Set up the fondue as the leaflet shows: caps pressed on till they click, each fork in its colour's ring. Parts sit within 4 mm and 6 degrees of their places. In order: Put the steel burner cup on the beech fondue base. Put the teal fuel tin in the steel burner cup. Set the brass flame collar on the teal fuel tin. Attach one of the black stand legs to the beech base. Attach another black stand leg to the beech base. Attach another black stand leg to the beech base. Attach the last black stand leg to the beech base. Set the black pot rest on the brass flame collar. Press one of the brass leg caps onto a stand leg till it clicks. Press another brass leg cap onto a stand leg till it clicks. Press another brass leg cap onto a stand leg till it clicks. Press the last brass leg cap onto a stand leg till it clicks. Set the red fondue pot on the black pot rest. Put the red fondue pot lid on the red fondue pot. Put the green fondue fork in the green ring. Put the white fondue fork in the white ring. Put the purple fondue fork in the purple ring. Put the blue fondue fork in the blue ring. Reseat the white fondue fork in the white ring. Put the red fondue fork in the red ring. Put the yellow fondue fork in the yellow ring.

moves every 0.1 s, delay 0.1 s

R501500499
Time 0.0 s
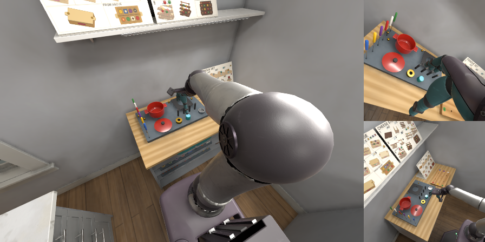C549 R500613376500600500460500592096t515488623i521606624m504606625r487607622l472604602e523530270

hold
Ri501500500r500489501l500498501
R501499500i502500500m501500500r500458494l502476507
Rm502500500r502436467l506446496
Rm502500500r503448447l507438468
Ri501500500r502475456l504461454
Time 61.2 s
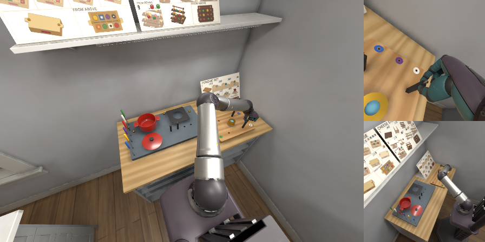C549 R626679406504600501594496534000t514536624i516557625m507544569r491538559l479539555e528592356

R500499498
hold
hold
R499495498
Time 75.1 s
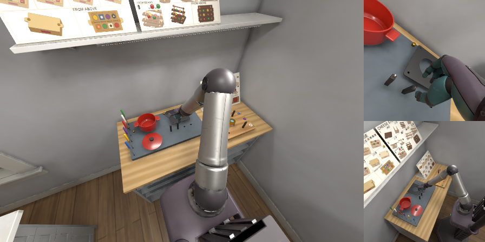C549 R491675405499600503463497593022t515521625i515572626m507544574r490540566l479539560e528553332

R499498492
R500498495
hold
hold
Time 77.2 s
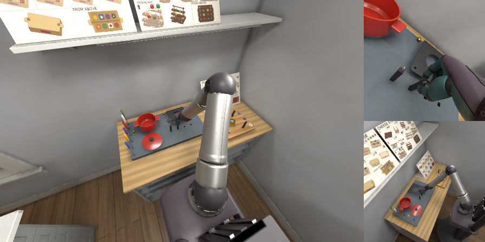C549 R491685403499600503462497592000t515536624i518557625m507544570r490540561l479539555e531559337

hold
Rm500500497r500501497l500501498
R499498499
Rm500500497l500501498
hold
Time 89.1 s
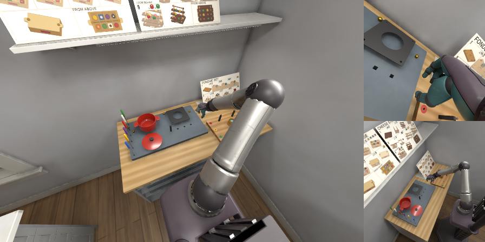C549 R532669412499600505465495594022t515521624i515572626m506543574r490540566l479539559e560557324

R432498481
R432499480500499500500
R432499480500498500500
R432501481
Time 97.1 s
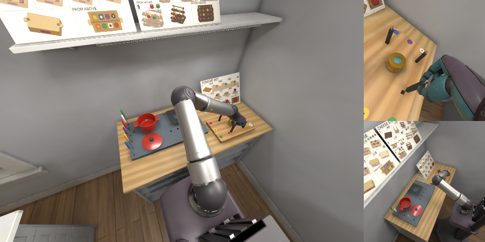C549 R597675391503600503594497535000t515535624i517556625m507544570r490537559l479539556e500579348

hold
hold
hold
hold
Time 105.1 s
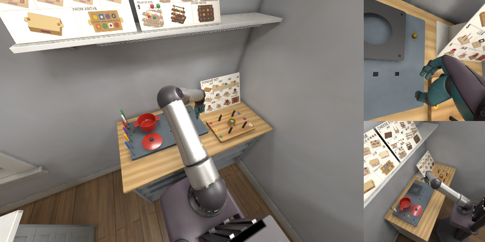C549 R528676415505593464514535593036t515522625i523572626m506573625r490540566l479539560e488573340

R448508518492476504500e497520511
R448509518492476504500
R448512517492477504500
R449514516492477504500
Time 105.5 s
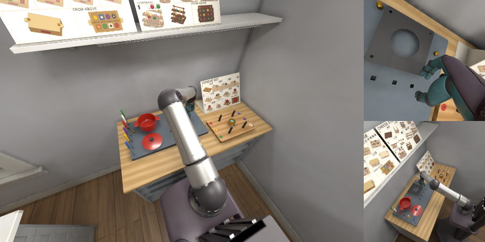C549 R511679421512590458488543590036t515521625i523572626m506573625r490540566l479539560e488579343

R455518514493480503500
R464521512494484503500
R477517507496490502500
hold
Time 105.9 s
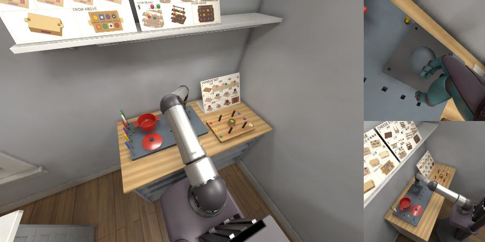C549 R498685425519587454469549581036t515521625i523572626m506573625r490540566l479539560e488588347

hold
hold
hold
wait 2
R501499500
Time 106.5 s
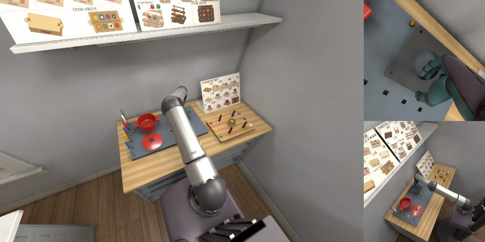C549 R496687426519587454466550580036t515521625i523572626m506573625r490540566l479539560e489592349

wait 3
R500507498
R499515497501499500500
R498522496
R499523496
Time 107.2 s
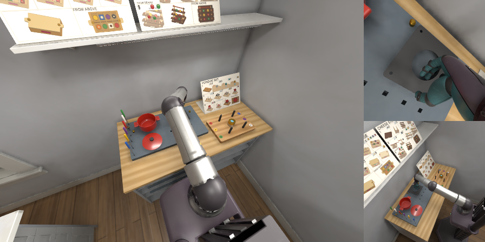C549 R496689426519587454466550580036t515521625i523572626m506573625r490540566l479539560e489593349

R501518493
R504512490
R504506491
hold
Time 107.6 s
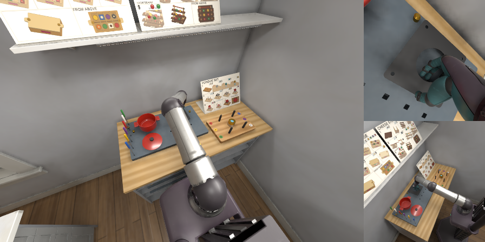C549 R496695424520587455465550580036t515521625i523572626m506573625r490540566l479539560e488595349

hold
hold
hold
Rt500512500i500488500m500488500
Rt501511498i500494499m500495499r500500499l500500499
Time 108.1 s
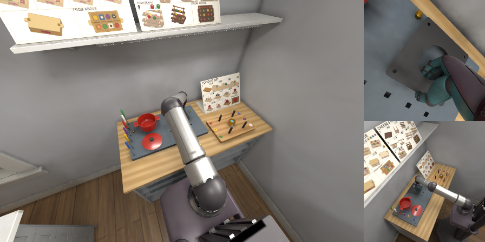C549 R496696423520587455465549580036t515521625i523572626m506573625r490540566l479539560e488594349

Rt500505500i500495500m500496500r499500500l500499500
Rt500505500i500498500m500495500
Rt500502500i500499500m500496500r500500501l500500501
Rt500504500m500495500
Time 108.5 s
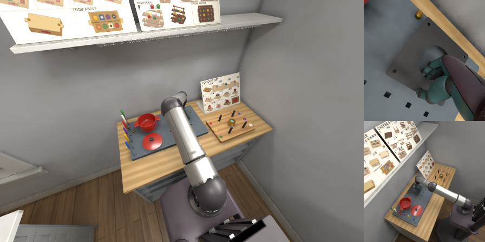C549 R496696423520587455465549580021t515529625i524566626m506566625r490540566l479539559e488594349

Rt502515495i499491497m500495497r500500499l501501499
Rt503527489i498484495m499489494r500500497l501500497
Rt504530487i498483494m499487493l501500497
Rr500500497
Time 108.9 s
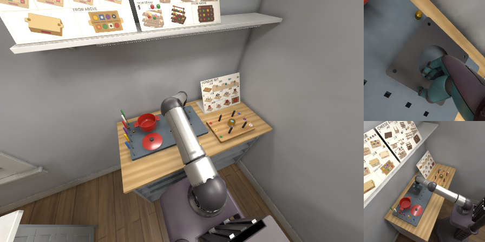C549 R496696423520587454465550580015t515533624i524564625m506562625r490540565l479539559e488594349

Rt503520492i498485495r500500497l501500497
Rt502515494i498487496
Rt502513495m500490495r500500497
Rt502511496i498490497m500492496r500500497l500500498
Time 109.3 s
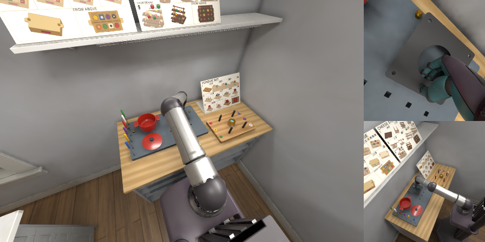C549 R496696423520586454466550579005t515540622i524560625m506559624r490540561l479539555e488594349

Rt502508497i498492497m500495497l500500498
R501495499t502504499i499494498m499497498r500501497l500500498
R501488499t501502500i499494498l500501498
R504480499501502501500t501501500m499495497e498490496
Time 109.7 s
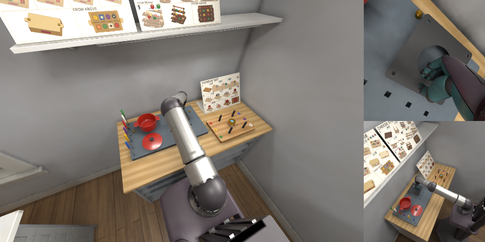C549 R496695423520586454466550579007t515540621i524563625m506561625r490540558l479539553e488594349

R509472499501504501500t501501500i498490497m500492496r500501499
R519468498501509501500t502502500i498487496m500492496l500501499
R532468496500515502500t503504500i498486496m500490495r499501499
R544472495499520502500t503505499m499489495r499501499
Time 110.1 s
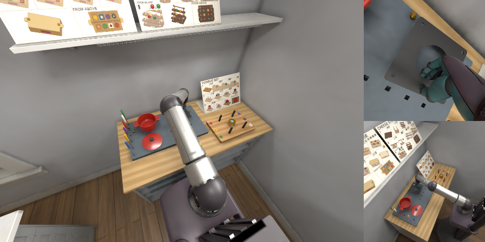C549 R499688422517586452470551581009t514539622i524564626m507562626r490541557l478541551e488590348

R550477494499523502500t504505499m499491495r499502499l500501500
R553481493499524502500t504504499i498490497m499493496
R553484492499525501500t504502500i499492497m500495497
R553485492499525501500t503500500i499492497
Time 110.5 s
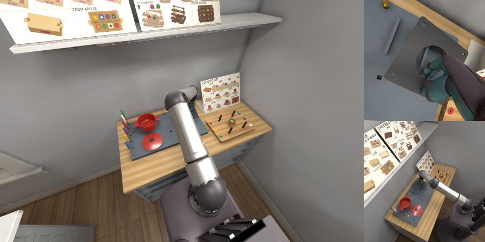C549 R514681420503585448490552585009t514539622i524563626m506562626r490543556l478542551e493585348

R553486492499525501500t503499500i499492497m500495497e519497505
R552487492499524502500t502498501
R553487492499524501500t502500500i498489496m499494496
R553488491499524501500t501509497i498490497m499492496
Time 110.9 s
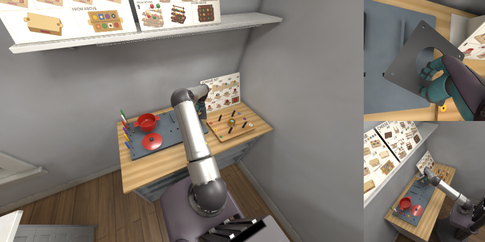C549 R530677418488584447512554583012t516536623i524563625m507563626r490543556l478542551e500583349

R552493490497524501500t501512496i499494499m500495498
R552495490497524501500t500510497
R545495492497521501500t499493503i501505502m500504503r501497510l501497508
R529496494t499489504i501506502m500505503r501497509
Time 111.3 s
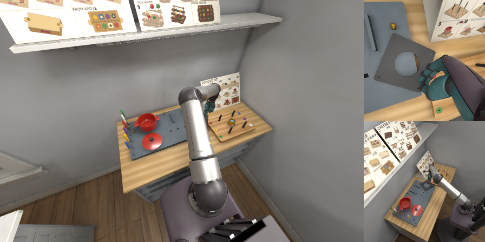C549 R546675416473582450533557575000t516545621i522555624m506555622r490543556l478542551e508582351

hold
R504499498500502500500
R501499498r500500502l500500501
hold
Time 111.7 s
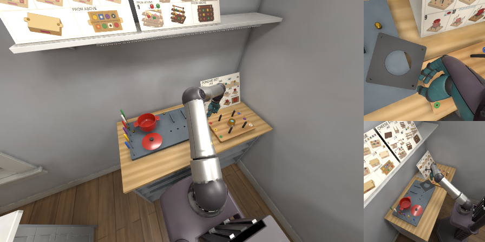C549 R551674415468582452539558572011t515534624i523560626m506560625r491540565l479539559e511583352

hold
R494503496504494499500t500498500i500502500m500502501
R488506494508488497500t500486500i500513500m500514501
R483509491511483496500t500474500i500523500m500524500
